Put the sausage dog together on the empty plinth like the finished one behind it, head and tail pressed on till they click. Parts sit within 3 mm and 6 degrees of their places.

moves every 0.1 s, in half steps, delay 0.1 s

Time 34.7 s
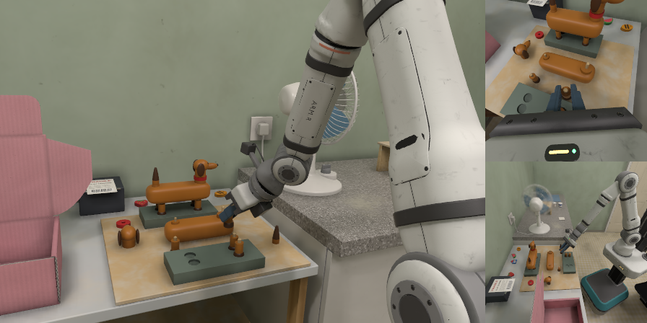C515 R492587448447571547565499576017e540467374

R430512433500496502500
R442528443
R463536464
R483534484
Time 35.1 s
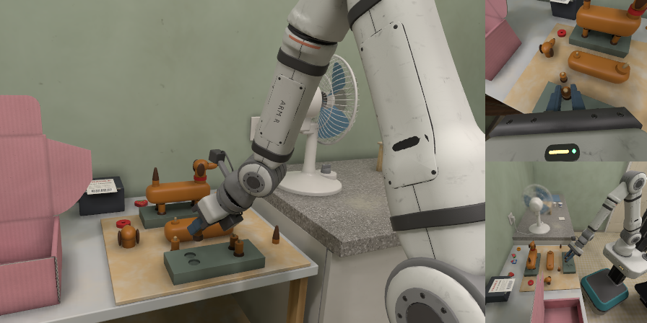C515 R477590433445570545564500577017e532467369

R497522497
hold
hold
hold
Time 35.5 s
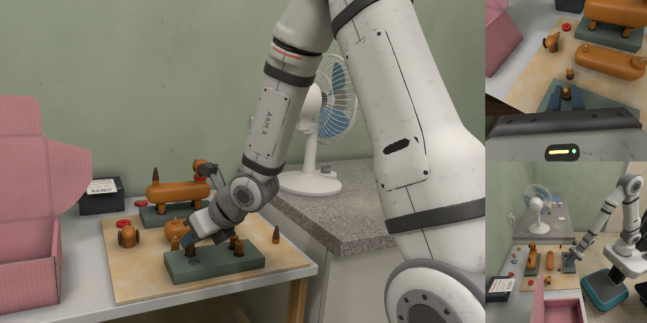C515 R475595431445570545564500577017e529469372

R500504500
R500510500499500498500
R500512500
R500510500
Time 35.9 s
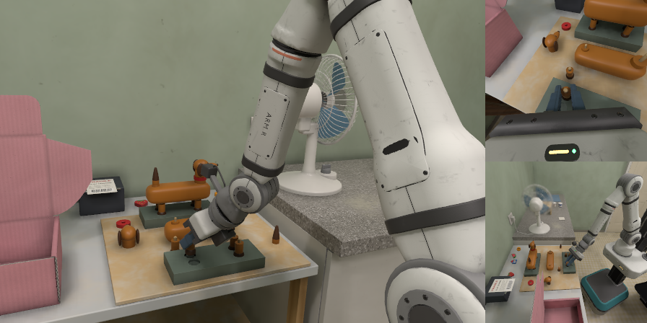C515 R475596431446571545564500577017e528470373

R500508500
R500508498
R500506500
hold
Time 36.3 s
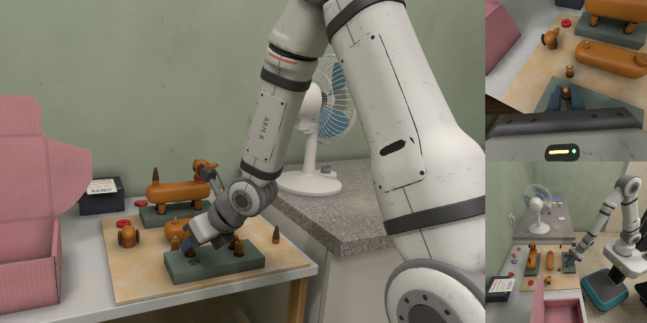C515 R475598431446571545563500577017e527471374

R500500500
R500500500500500500500
R500500500500500500511
hold
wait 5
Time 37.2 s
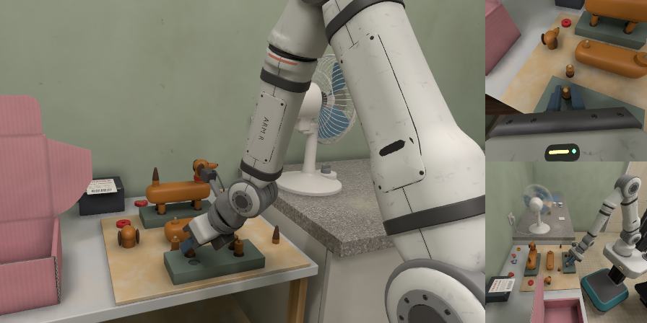C515 R475598431446571545563500577017e527471374

hold
R500496500
R495482505500498500500
R486470515499496498508
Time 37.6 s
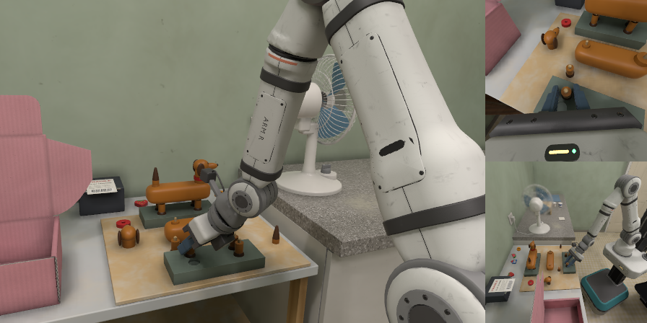C515 R475598431446571545563500577028e527471374

R469476534495490495500
R457488549492486492500
R459500550494488490500
R471506536496490493500
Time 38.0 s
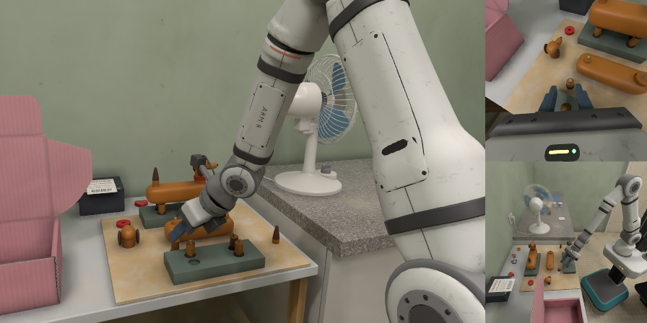C515 R468593438445574538558500581036e528471374

R486504517
hold
R500498500
hold
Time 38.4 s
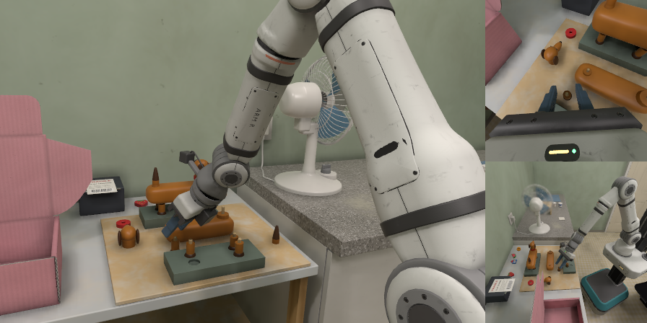C515 R464594443446577535554500584036e526473377

hold
R500512500500500498500
R500524500
R500532500
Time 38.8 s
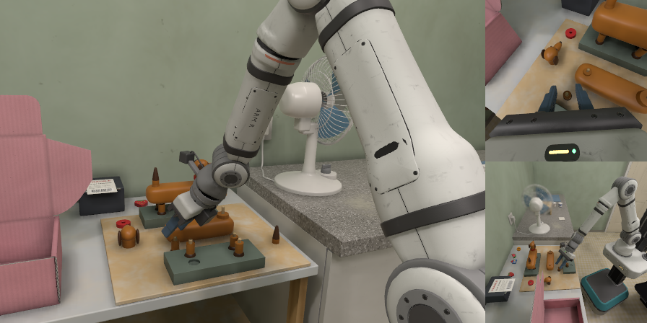C515 R464595443447577535554500584036e525474378

R502532499
R500526498
R500518500500500500464
R500510500
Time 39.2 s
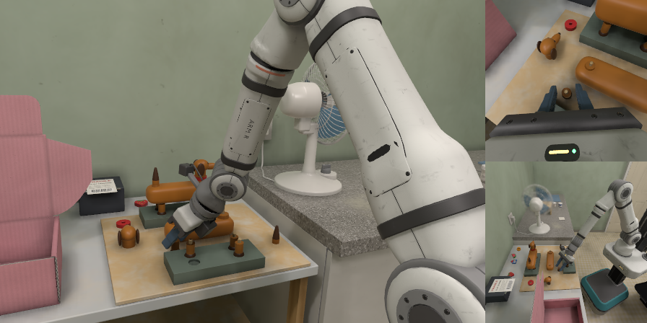C515 R464601443447577535554500584036e522477382

R500506500
hold
hold
hold
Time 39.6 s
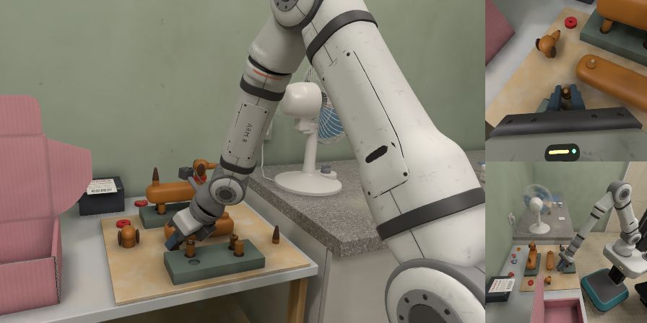C515 R464603443447577535554500584017e522478383

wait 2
R500482500
R500458498
R504434493
R510422486500502500500
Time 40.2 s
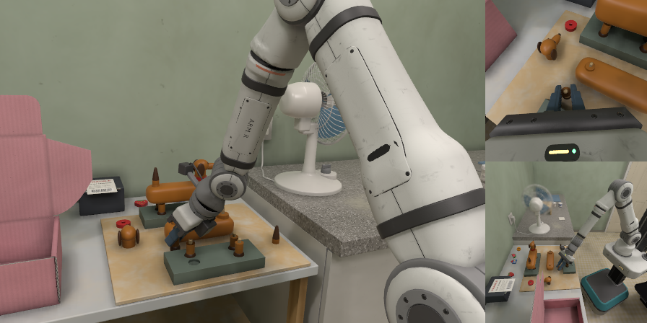C515 R464599443447577535554500584017e524475380

R521430472500504500500
R531448458500506500500
R538478445500508500500
R541506440500508500500
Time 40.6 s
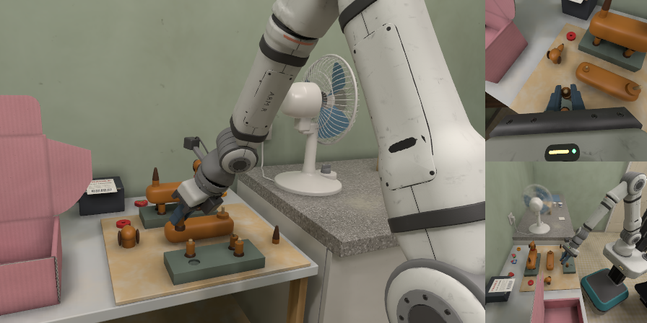C515 R469584437448577537557499582017e532466367

R538532445500508500500
R529548458498506500500
R518548478
R508538492
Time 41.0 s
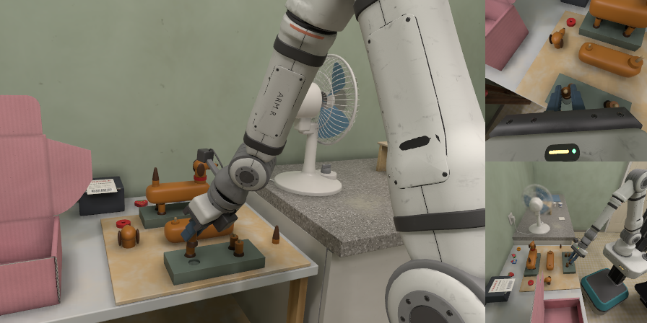C515 R477590425450577539561500579017e533464364

R502522499
hold
hold
hold
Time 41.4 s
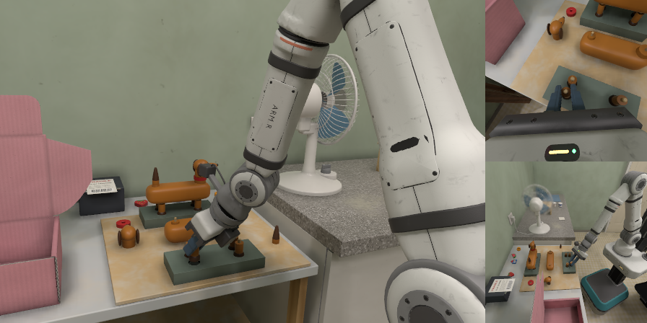C515 R478595424450578539562500579017e531467367

R500504500502500500500
R500508500
R500512500
R500512500500500502500
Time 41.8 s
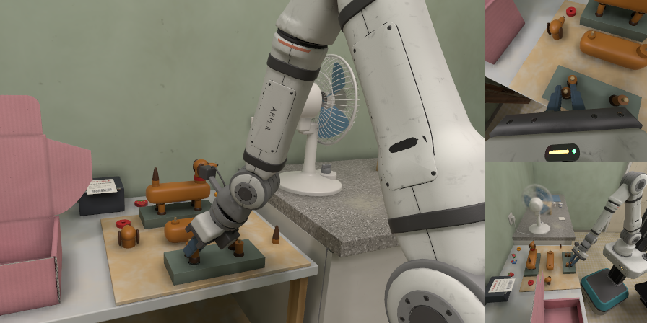C515 R478596424450577540562499579017e530467368

R500510500
R500508500
hold
hold
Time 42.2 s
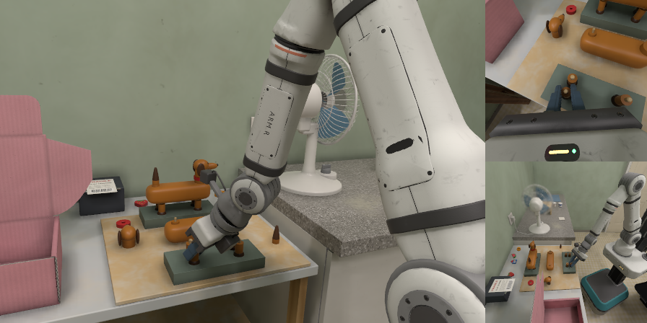C515 R478598424449577539561500579017e529468370

R500502500500500500511
R500496500
R500480502
R499462504498496500500
R499458506497492497500
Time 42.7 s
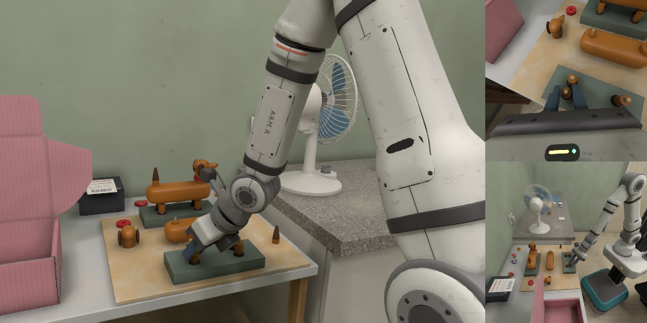C515 R477596424449577539561500579028e530467369

R499464514496488493500
R498476516494486492500
R500486518494486492540
R500492518496484491540
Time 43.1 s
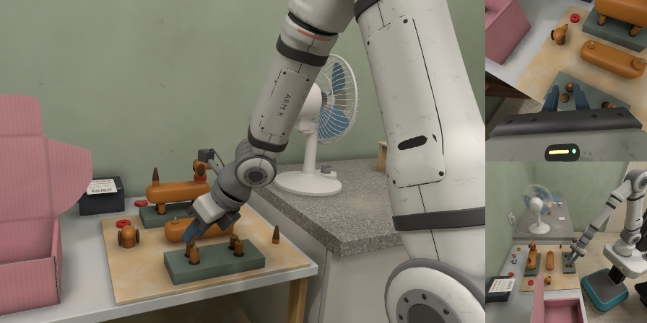C515 R477589427449580533555500584028e535464365

R499496520497482489540
R498500524495480488540
R499502529493476486500
R500504535492468482500
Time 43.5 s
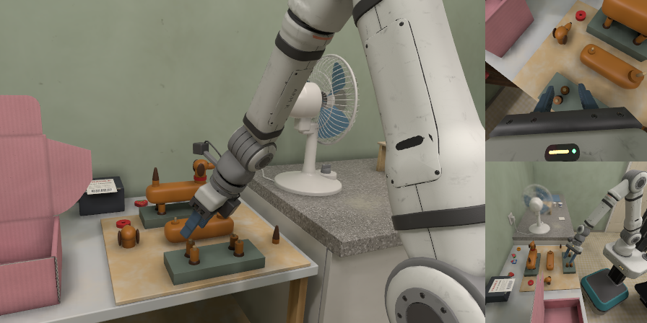C515 R477587432452585523543500590052e535466368

R499506545493462478500
R500506558495454472500
R502506566496448466500
R505506571499446463500
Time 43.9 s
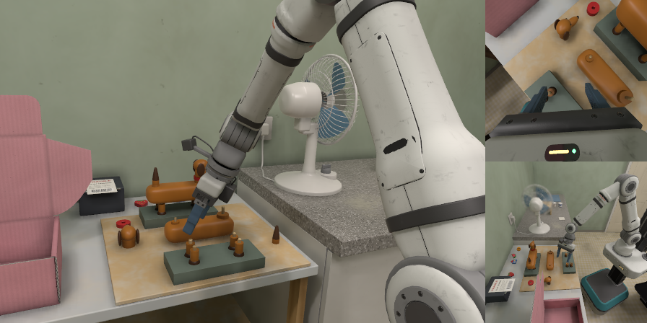C515 R476588442463592507516500599074e531471378

R505506573503446464500
R503508571506448467500
R503512565509454471500
R503518546507468481500
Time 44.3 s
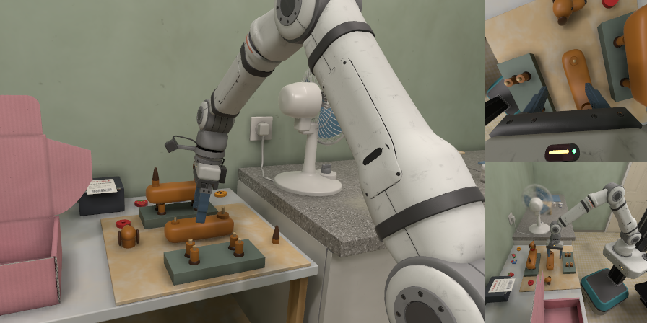C515 R477590457488599497476500597074e523483390

R502520527505480489500
R499514512
R499504504502498499500
hold
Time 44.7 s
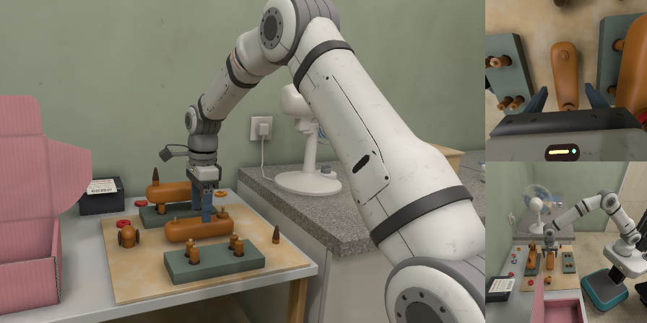C515 R477594465499600500459500591074e519489395

R500498498
R500502498
R500512500
R502524500
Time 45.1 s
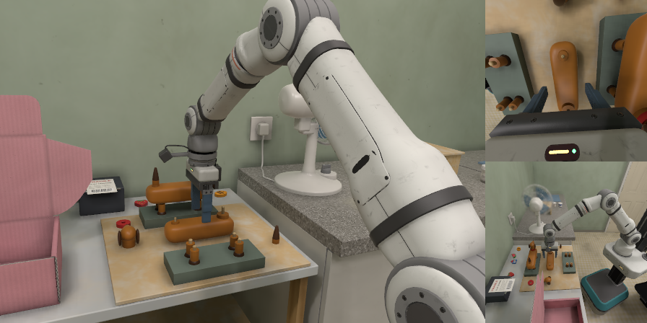C515 R478594465499600501459499591074e519489395

R502534500
R500536500
R500532500
R500524500
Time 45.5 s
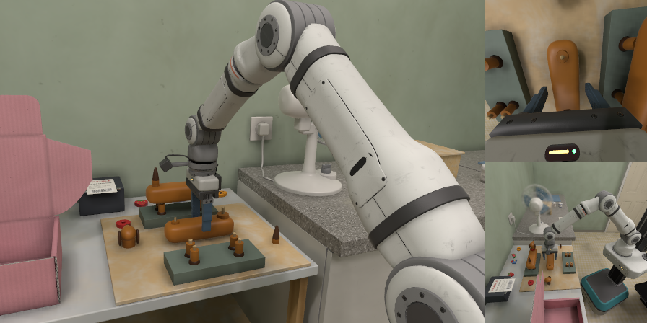C515 R478600465499600501459499591074e518492397

R500518500
R500512500500500500460
R500508500500500500460
R500504500502500500460
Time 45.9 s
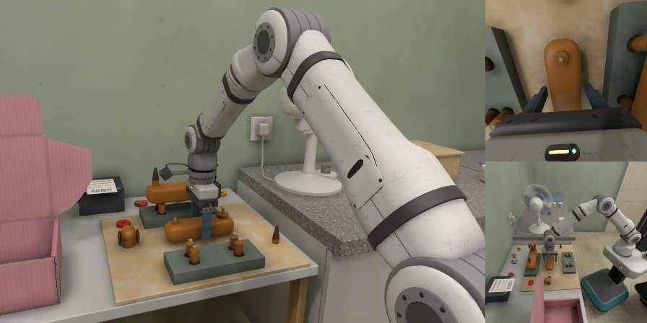C515 R478605465499600500459499591074e517494398

R500502500502500500460
R500498500500500500460
R500498500500500500490
R500498500500500500490
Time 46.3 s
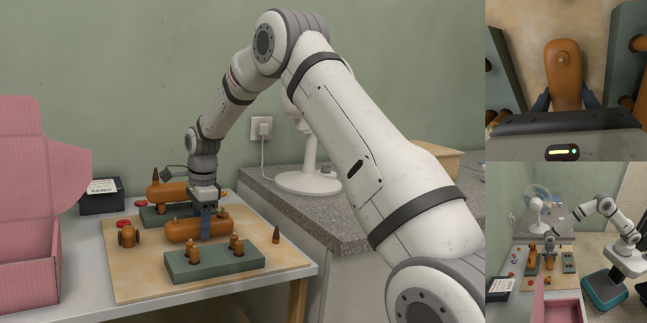C515 R478605465499600501459499591056e517494398

R500498500500500500490
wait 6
R500496500
hold
hold
hold
R501480494
R505462487
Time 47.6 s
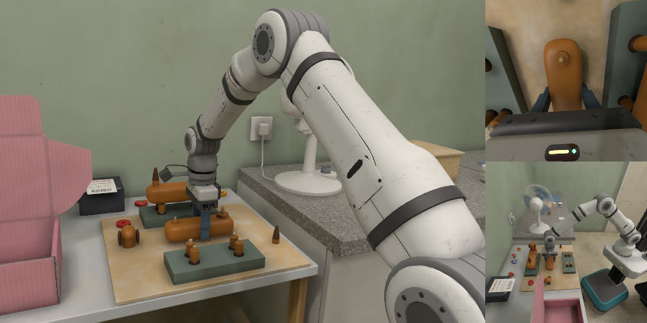C515 R478605465499600501459499591055e517494398

R512448468
R519442447
R523444431
R527450422
